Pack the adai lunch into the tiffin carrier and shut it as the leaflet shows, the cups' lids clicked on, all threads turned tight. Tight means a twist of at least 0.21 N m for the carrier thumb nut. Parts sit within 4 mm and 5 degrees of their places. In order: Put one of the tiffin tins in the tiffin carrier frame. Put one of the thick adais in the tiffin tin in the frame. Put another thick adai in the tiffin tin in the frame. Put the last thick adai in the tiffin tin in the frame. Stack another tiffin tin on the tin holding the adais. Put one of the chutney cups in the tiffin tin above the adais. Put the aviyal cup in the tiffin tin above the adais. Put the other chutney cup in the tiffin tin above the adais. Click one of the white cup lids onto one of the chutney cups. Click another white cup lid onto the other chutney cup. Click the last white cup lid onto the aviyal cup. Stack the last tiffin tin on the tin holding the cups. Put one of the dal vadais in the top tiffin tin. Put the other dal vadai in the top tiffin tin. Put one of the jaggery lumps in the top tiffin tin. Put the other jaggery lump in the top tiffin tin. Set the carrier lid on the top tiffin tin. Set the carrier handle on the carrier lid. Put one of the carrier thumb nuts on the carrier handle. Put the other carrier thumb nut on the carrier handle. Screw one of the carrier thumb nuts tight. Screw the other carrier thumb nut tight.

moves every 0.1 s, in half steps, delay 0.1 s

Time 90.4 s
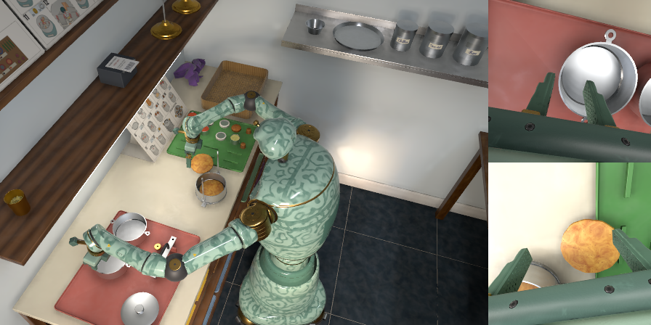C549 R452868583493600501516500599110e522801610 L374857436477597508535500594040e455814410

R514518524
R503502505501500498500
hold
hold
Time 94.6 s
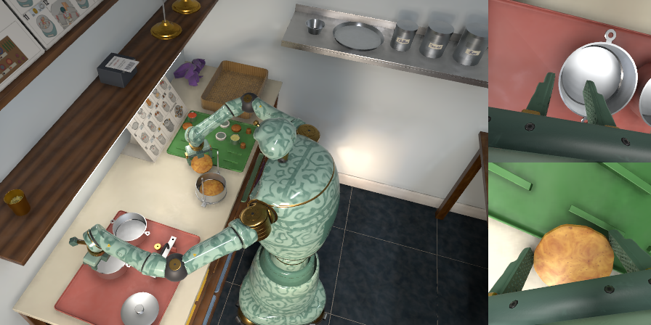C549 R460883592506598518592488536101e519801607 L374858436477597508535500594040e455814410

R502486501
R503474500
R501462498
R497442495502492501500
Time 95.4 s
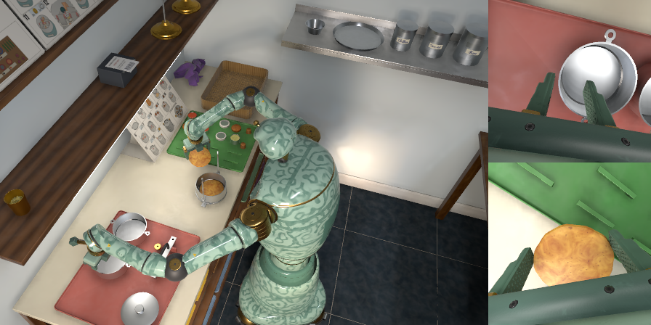C549 R456864585497597522585491551101e519790604 L374857436477597508535500594040e455814410

R455478414510464513500
R471484406507464514500
R495484405506464515500
R527482414506464515500e502472488
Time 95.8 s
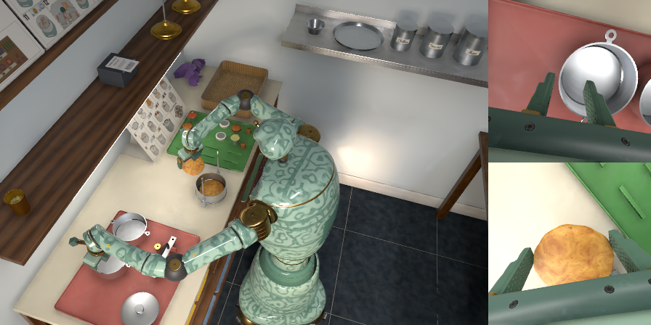C549 R449860568484595526572493569101e514789597 L374858436478597508535500594040e455814410

R555484424504464514500e512466502
R573488436503464513500
R577496447501464514500
R567514457500468513500
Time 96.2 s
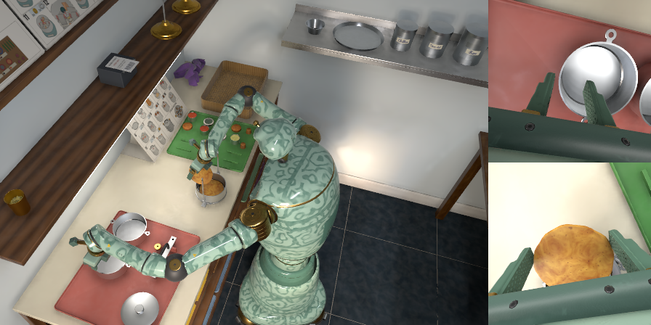C549 R462858551465591522548498587101e516781597 L374858436478597508535500594040e455814410

R552530465500472510500
R529524480501484506500
hold
R503500500
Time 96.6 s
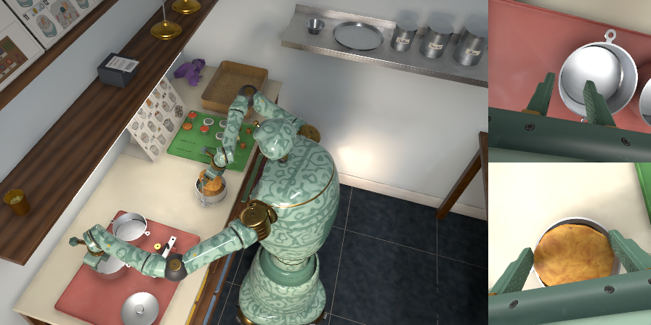C549 R469862547458589517537500593101e516784599 L374858436478597508535500594040e455814409

hold
R502502501
R502518501
R503534500
R501536498
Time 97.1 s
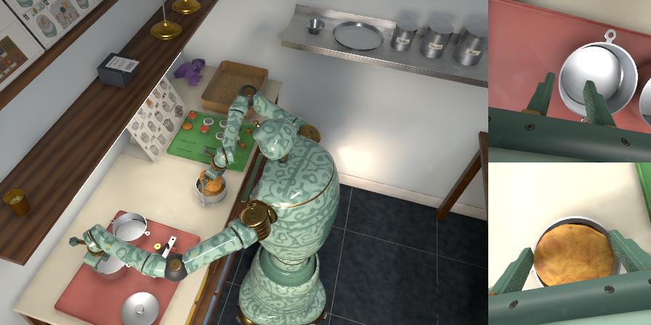C549 R469864547458589517537500593101e516785599 L374857436477597508535500594040e455814409

R501530498
R503518500
hold
hold
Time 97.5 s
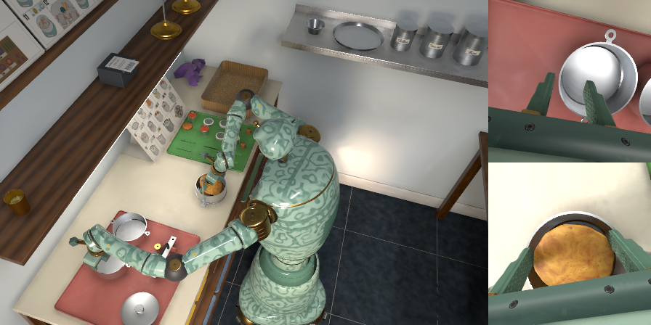C549 R469870547458589517537500593101e514789598 L374858436478597508535500594040e455814409

hold
R501498498500500500510
hold
hold
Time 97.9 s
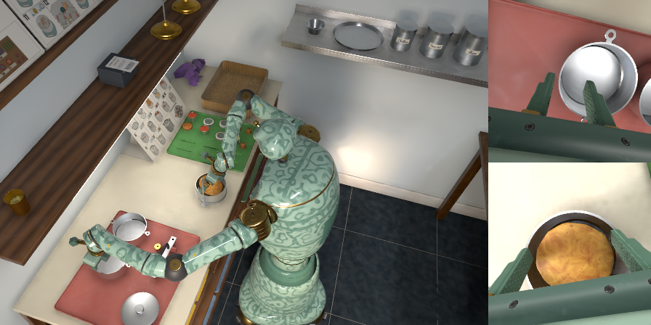C549 R469870547458589517537500593108e514789598 L374857436477597508535500594040e455814409

hold
R502500501500500500490
R502500501500500500490
hold
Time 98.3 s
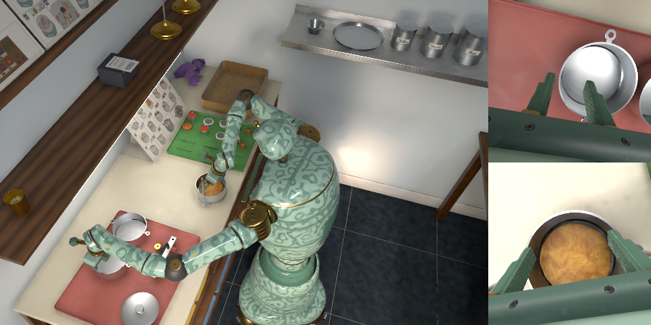C549 R469870547458589517537500593098e514789598 L374858436477597508535500594040e455814409

R500498500
R505484497498500496500
R514458493495498488500
R530444489492498478492
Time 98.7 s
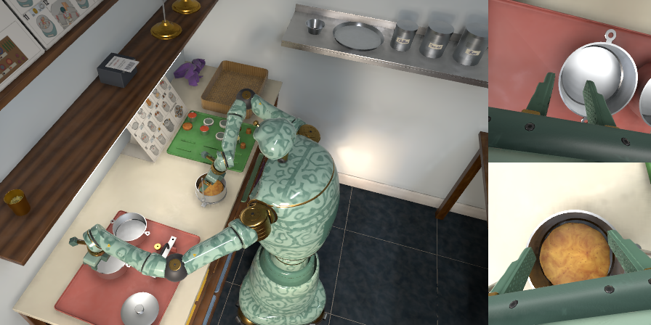C549 R471867546461591515537500593098e516786599 L374858436478597508535500594040e455814409

R548446483489500470500
R560456477488500467500
R564462475487500469500
R549474481491500477500
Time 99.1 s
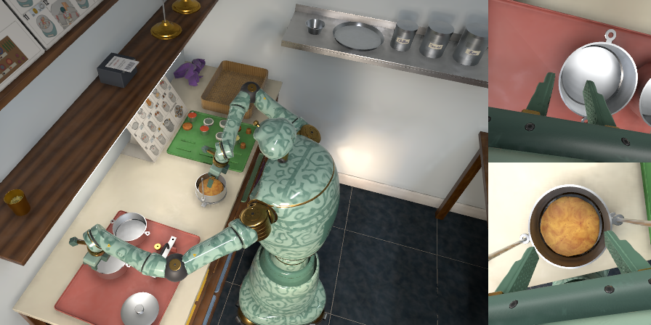C549 R480858542479597508536500593090e519780600 L374858436477597508535500594040e455814409

R525488492496500486500
R507496498
hold
hold
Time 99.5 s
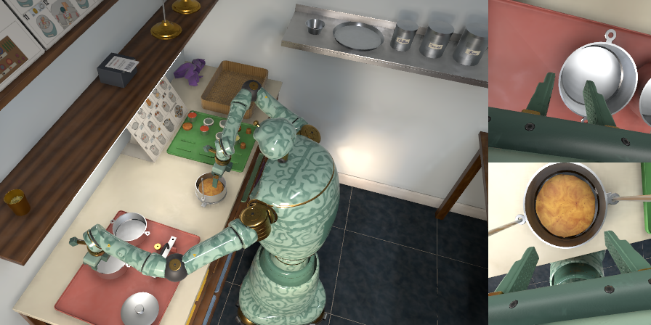C549 R485856541488599505536500593090e520778600 L374858436478597508535500594040e455814409

R504506498500484500460
R505512497498468499460
R507516498500462497460
R507516498500462497500
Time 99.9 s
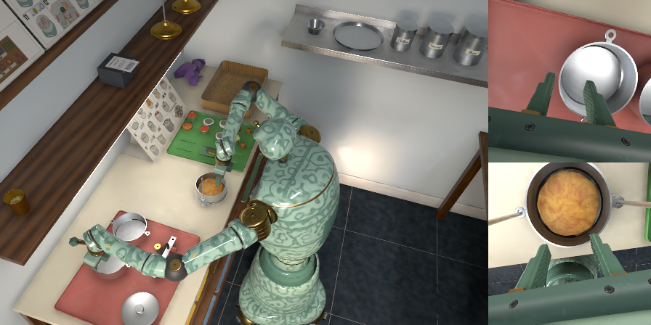C549 R485857540488599503522500597045e520780601 L374858436477597508535500594040e455814409

R507516495500462497500
R507516495500462497500
R507516498500462497500
R507516498500460497500
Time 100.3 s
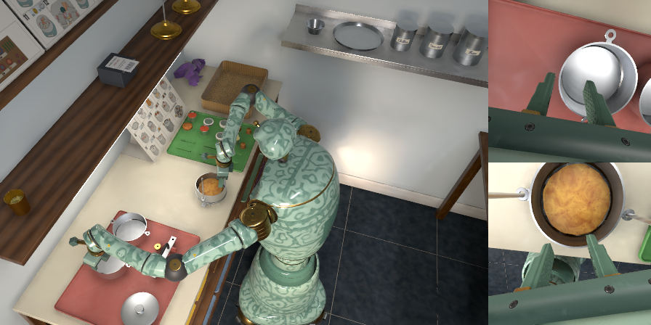C549 R487861539490599500494500600046e519786603 L374857436477597508535500594040e455814409

R508516496500460497500e498534509
R508516496501462496500e496532505
R507516498501464496500e496528502
R507516498501462498500e497526503
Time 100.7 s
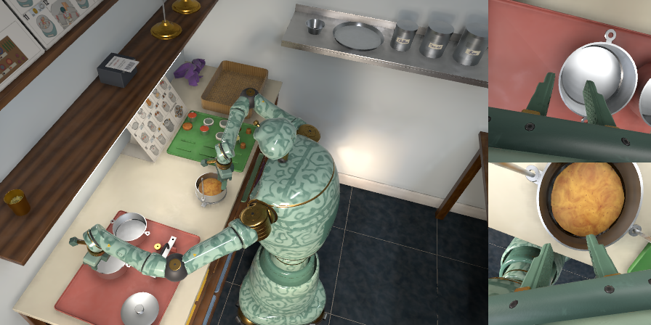C549 R488865539493600498466500594046e519793605 L374857436477597508535500594040e455814409

R507516498501462498500e497526503
R507514498501462498500
R507514498503462497500
R507516498503462497500
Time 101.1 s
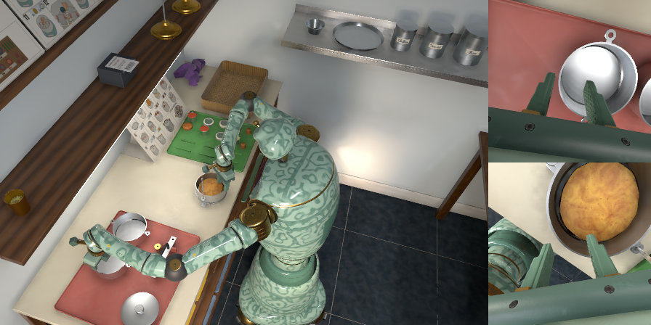C549 R489868539496600497438500579046e518799606 L374857436477597508535500594040e455814409

R507516498501462498500
R507516498501462498500
R507516498504462498500
R507516498504462498500
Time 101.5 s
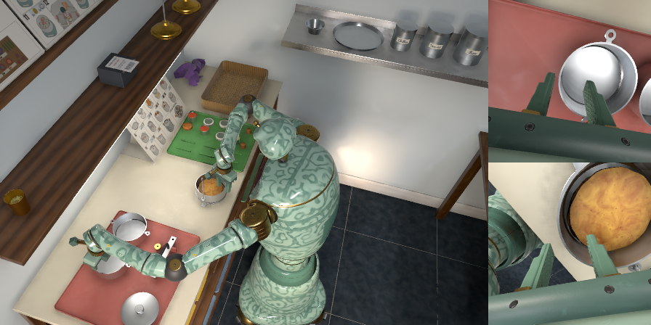C549 R491872538499600498421500561046e517803605 L374857436477597508535500594040e455814409

R507516498503460500500
R506516499501464498500
R503516500501478498500
R503514500
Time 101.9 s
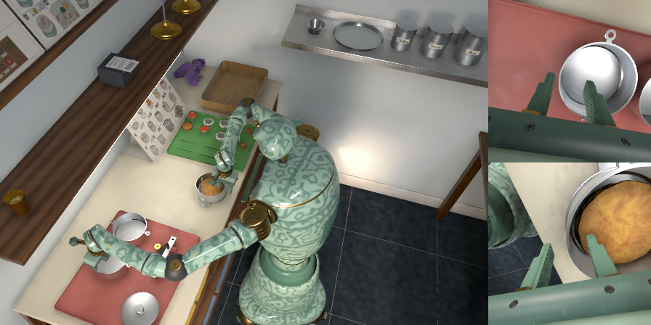C549 R492876538500600500407501537046e516808604 L374857436477597508535500594040e455814409

R503508500
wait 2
R502502501
R500504503
R497502503
R495502503
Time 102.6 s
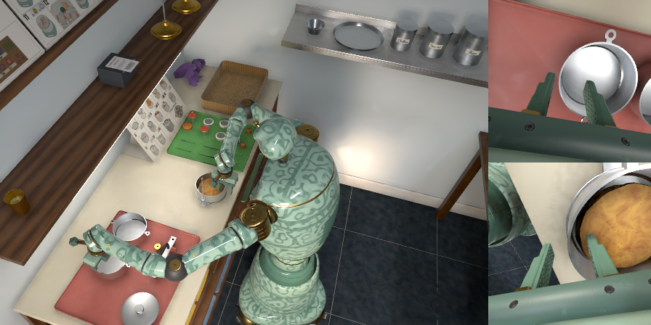C549 R492877538500600500407500537045e517809604 L374857436477597508535500594040e455814409

R492502504
R493502502500500500500
R496502502
R499500502
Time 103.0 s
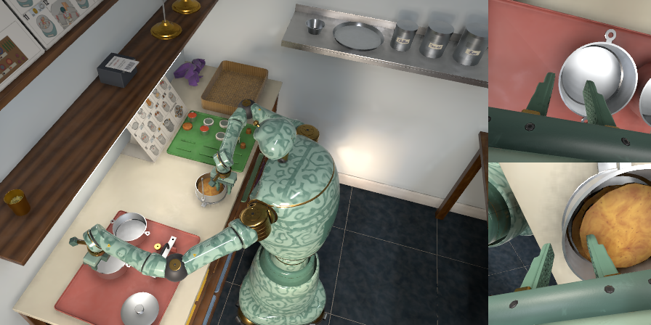C549 R490877539500600500407500537045e516809604 L374857436477597508535500594040e455814409

R502494501
R506488499
R519490492
R534496487
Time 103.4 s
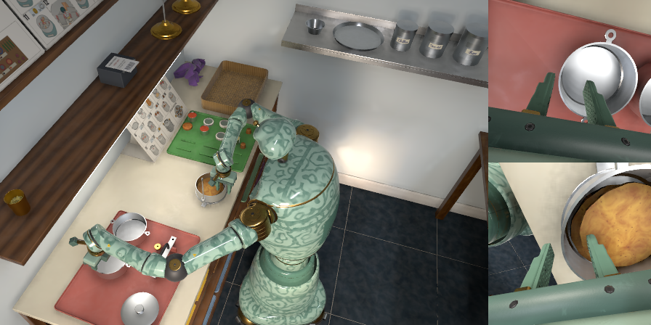C549 R491876539500600500407500537046e517807605 L374858436478597508535500594040e455814410

R527498489
R511498496
hold
hold
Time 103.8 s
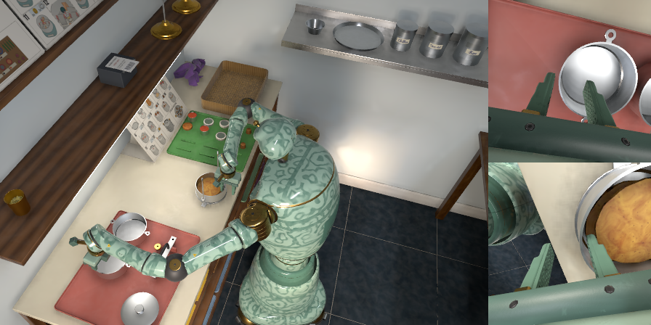C549 R495875537500600500407500537046e516807604 L374858436477597508535500594040e455814409

R500512500
R501522498e502526501
R501520498
R500512500
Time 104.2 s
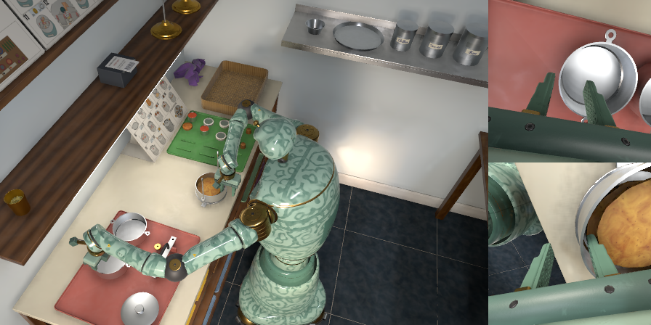C549 R495878537500600500407500537046e516809604 L374857436477597508535500594040e455814409

hold
hold
R499502502
R496502502
R496502502
